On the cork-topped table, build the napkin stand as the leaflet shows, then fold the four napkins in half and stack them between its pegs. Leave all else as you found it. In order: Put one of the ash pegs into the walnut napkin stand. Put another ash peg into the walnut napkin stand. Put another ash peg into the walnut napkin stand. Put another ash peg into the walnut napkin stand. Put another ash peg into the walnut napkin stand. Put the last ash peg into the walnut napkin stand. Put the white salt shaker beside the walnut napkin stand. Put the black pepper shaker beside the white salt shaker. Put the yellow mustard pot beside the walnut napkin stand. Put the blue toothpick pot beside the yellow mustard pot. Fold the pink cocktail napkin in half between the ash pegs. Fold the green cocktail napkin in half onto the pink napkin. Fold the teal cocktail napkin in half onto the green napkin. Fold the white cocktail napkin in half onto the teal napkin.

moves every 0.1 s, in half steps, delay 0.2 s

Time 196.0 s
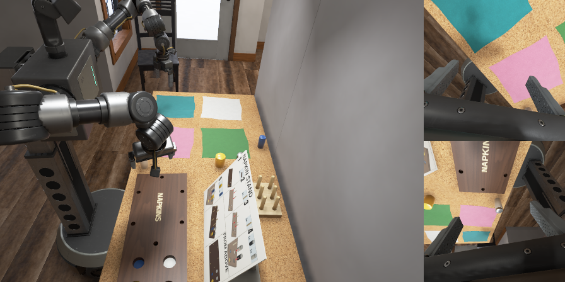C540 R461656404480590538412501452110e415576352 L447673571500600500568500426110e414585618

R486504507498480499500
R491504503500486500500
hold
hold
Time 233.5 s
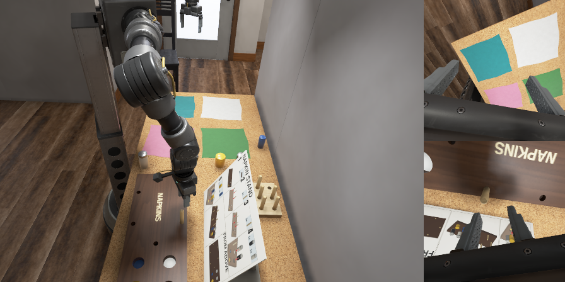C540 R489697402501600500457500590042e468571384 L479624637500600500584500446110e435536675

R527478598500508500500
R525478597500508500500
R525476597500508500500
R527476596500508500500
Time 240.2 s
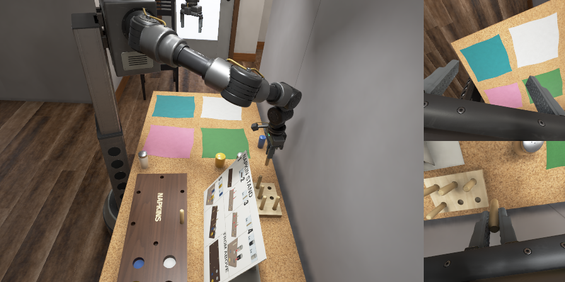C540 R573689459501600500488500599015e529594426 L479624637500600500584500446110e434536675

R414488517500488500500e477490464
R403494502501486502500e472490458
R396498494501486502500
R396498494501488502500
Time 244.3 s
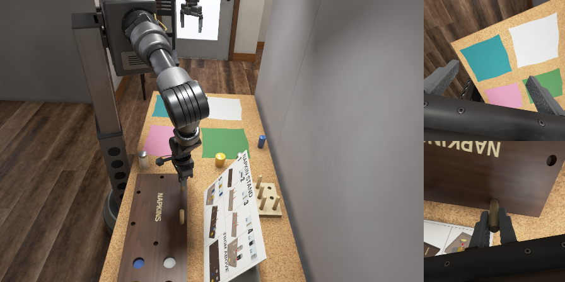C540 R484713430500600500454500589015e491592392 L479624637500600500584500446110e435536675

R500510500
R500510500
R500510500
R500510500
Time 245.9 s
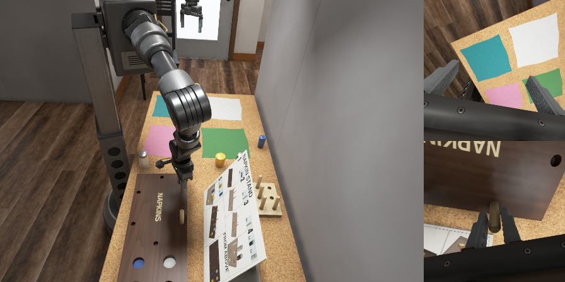C540 R484717430500600500454500589029e492594393 L479624637500600500584500446110e435536675

hold
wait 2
R500492500
R500482500
R500464500
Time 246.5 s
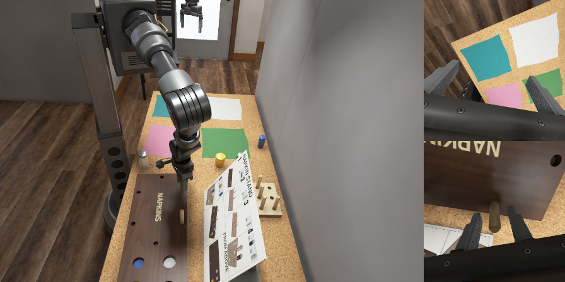C540 R484717430500600500454500589042e492594393 L479624637500600500584500446110e435536675

R498450501
R502432504
R507422510500502500500
R522428529500506500500
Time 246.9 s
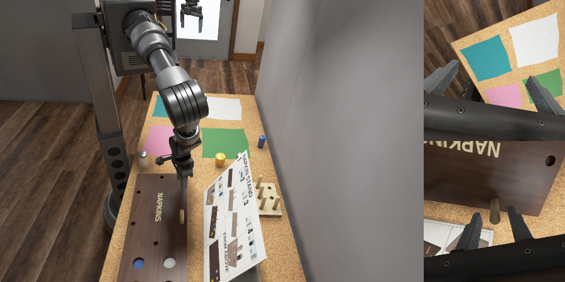C540 R484709430500600500454500589042e488587390 L479624637500600500584500446110e435536675

R538444548500510500500
R551460564500512500500
R559466571498514501500
R562468574498514501500
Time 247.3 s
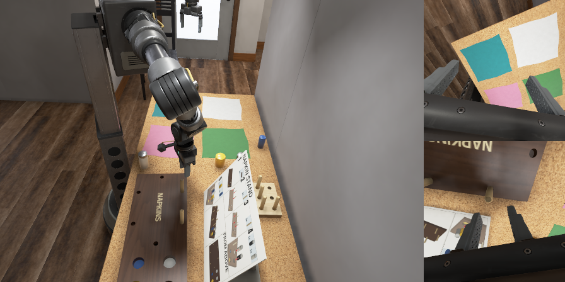C540 R488696436500600500458500591042e487583389 L479624637500600500584500446110e435536675

R564470573500514500500
R569474566500512500500
R576480556500512500500
R585486549498512501500e564516546
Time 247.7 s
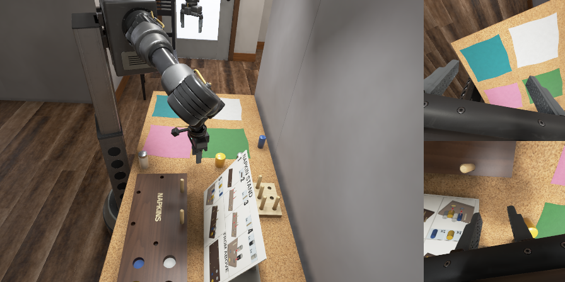C540 R501690449500600501467500594042e499591396 L479624637500600500584500446110e435536675

R588488545498512501500
R592488545500510500500
R591490541500510500500
R591494532499510498500
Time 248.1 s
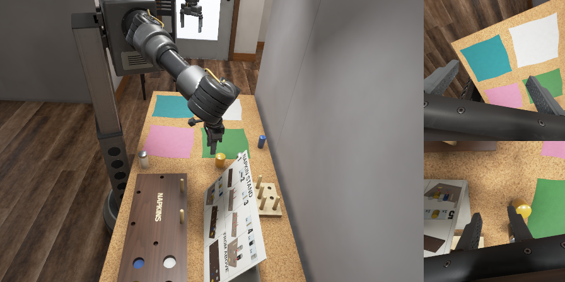C540 R517687459500600500474500597042e511594405 L479624637500600500584500446110e435536675

R592500523499512498500
R597506509500512500500
R599510501500512500500
R598512495500510500500
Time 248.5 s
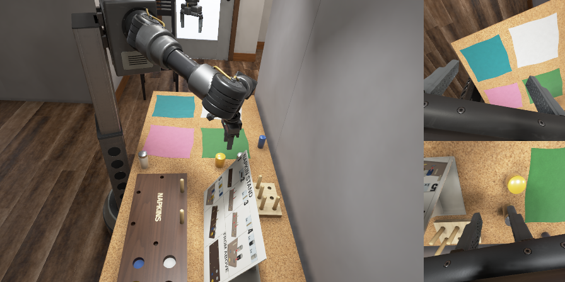C540 R534687464500600500481500598042e518595412 L479624637500600500584500446110e435536675

R598512495499510498500e529502535
R600512494499510498500e532500540
R597510493499512498500
R591512485499510498500
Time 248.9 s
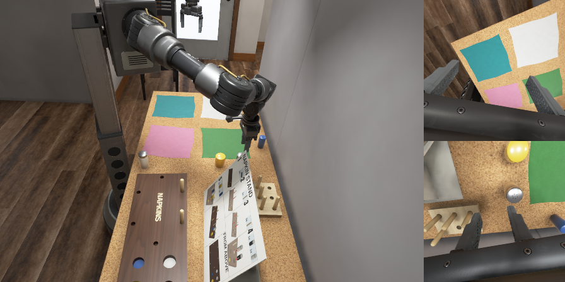C540 R554689463499600500488500599042e523596419 L479624637500600500584500446110e434536675

R579516471499508498500
R564522445
R549526424
R538528411
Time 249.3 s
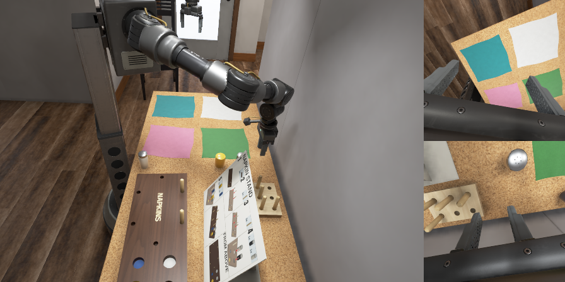C540 R570692459500600500494500600042e528598425 L479624637500600500584500446110e435536675

R534528409
R531524406
R524518407
R516512404
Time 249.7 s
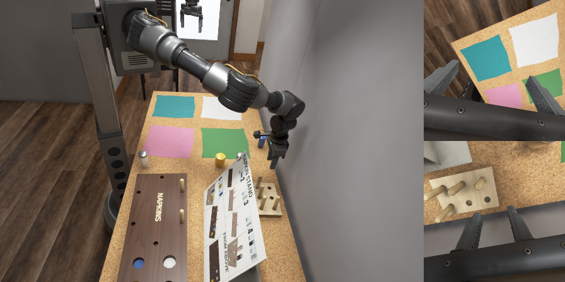C540 R578697443500600500495500600042e527600425 L479624637500600500584500446110e435536675

R511510402
R507512404
R507522413
R503542440500500500500e515538544
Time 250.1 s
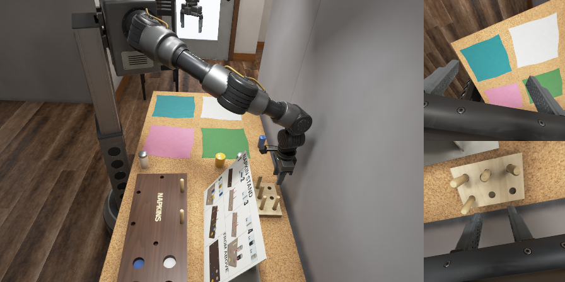C540 R581699424500600500495500600042e527602426 L479624637500600500584500446110e435536675

R502566468e517562570
R501572488e513576583
R503564496
R503544501
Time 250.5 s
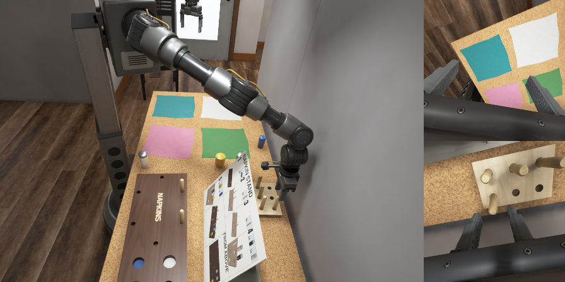C540 R581709414500600500495500600042e530612437 L479624637500600500584500446110e434536675

R501528502
R500514500
hold
hold
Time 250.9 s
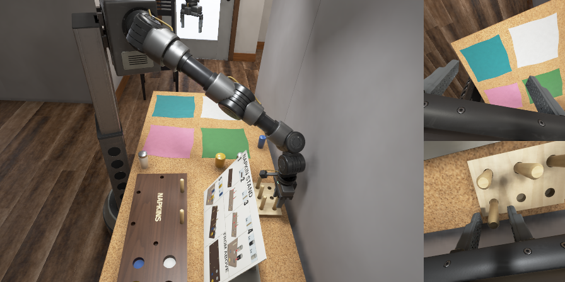C540 R581716414500600500494500600042e529620444 L479624637500600500584500446110e435536675

hold
R500500500
hold
hold
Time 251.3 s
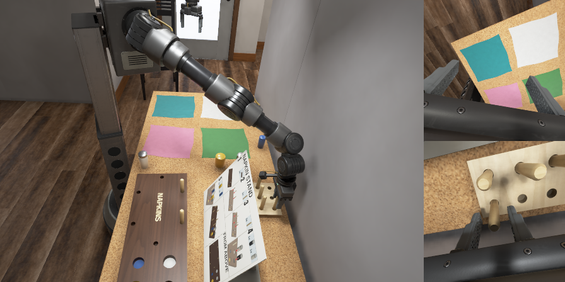C540 R581717414500600500495500600042e529620444 L479624637500600500584500446110e435536675

R500500500500500500460
R500500500500500500460
R501500502500500500460
R500500500500500500462
hold
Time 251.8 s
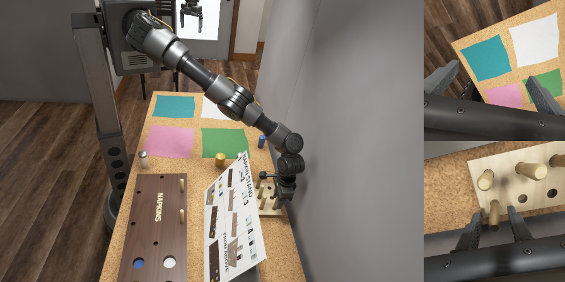C540 R581717413500600500495500600031e529620444 L479624637500600500584500446110e435536675

hold
hold
hold
R500492500e504486489
R500482500e505468475
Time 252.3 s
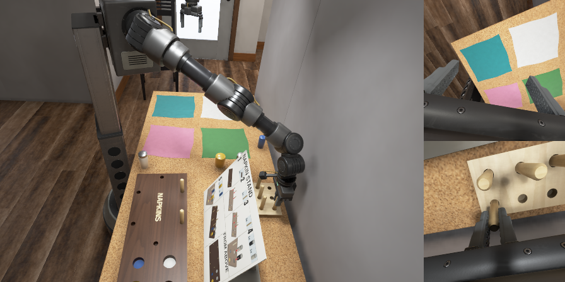C540 R581717413500600500495500600015e529620444 L479624637500600500584500446110e435536675

R500464500e505444453
R498448501e500432439
R498432510
R497428524
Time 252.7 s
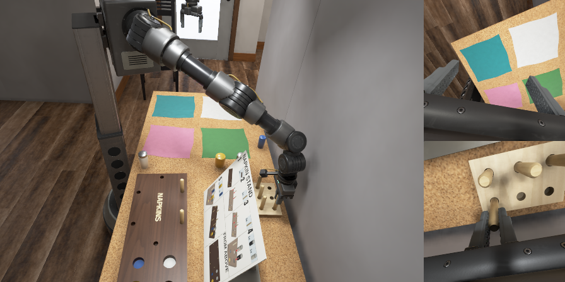C540 R581712413500600499495501600015e530611436 L479624637500600500584500446110e435536675

R495442552
R494462577
R494476595
R494480599
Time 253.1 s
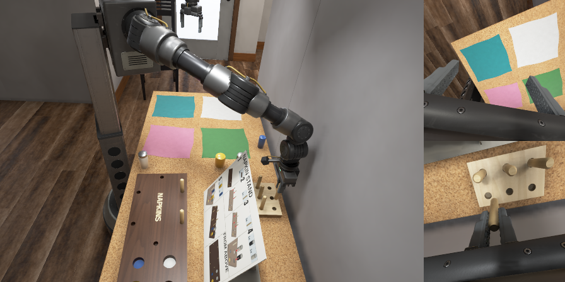C540 R581701422500600499495501600015e528600426 L479624637500600500584500446110e435536675

R489480598
R484476596502498499500
R475472591502494499500e504480498
R467468589502490499500
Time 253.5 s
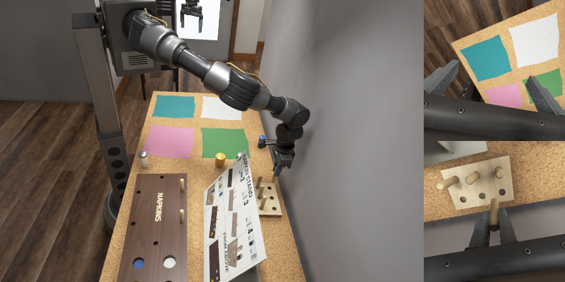C540 R579696441500600499494501600015e528598426 L479624637500600500584500446110e435536675

R461466587501490502500
R459466586501490502500
R453470575501490502500
R442478559500488500500
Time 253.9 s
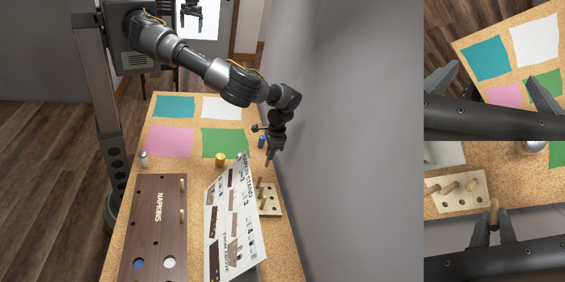C540 R573690457501600500488500599015e529594426 L479624637500600500584500446110e435536675

R422490533500488500500
R407500511501488502500
R400506497501488502500
R396508494501486502500e469494457
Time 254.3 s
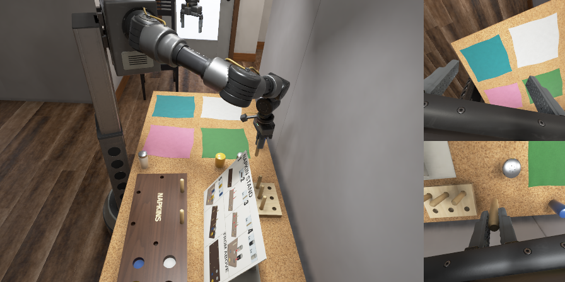C540 R559688466501600500480501598015e526594422 L479625637500600500584500446110e435536675

R397508496501486502500
R400506497501488502500
R400508497501488502500
R399508495500488500500
